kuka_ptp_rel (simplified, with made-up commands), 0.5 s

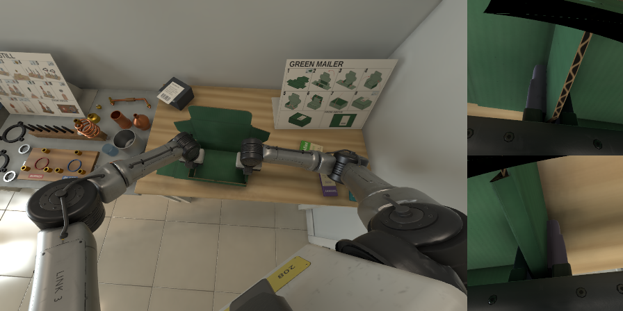R joints 18 37 -47 118 39 -100 92, 361 -192 819, 0 0 -100, -62 -78 0, 9. L joints 76 5 -117 75 81 -60 37, 505 -15 805, 2 2 -100, -62 -78 -3, 4. Torso joints 474. Base. Head -31 69. Camera 208 -29 1517, 31 -19 -93, -52 -85 0

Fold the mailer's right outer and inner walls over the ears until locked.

R: PTP_REL {A1 1.79, A2 -2.37, A3 -2.35, A4 -3.91, A5 -0.92, A6 -4.33, A7 0.11}
R: GRIP(9.1)
L: PTP_REL {A1 0.13, A2 0.13, A3 0.01, A4 0.19, A5 0.02, A6 -0.06, A7 0.01}
L: GRIP(0.0)
SET_torso({t1 -0.9})
